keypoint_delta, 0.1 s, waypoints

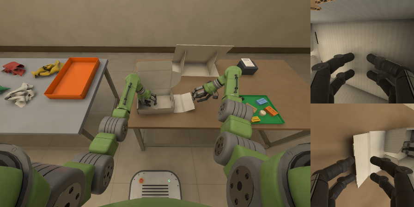R 287 660 510, -58 82 -2, -82 -58 -3, 29, tips 18 -22 147, 18 23 147, -18 23 147, -18 -23 147. L -27 717 506, 42 91 2, -91 42 -3, 22, tips 19 15 143, 18 -23 146, -18 -23 147, -18 17 144. Base. Head 0 55. Camera 738, 0 82 57, 100 0 0

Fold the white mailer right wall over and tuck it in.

R500500501505503500497498500t500500500i500500500m500500500r500500500 L502514498487506497515493498t500516506i500500499m500500499r500511505 B500500500 E500500
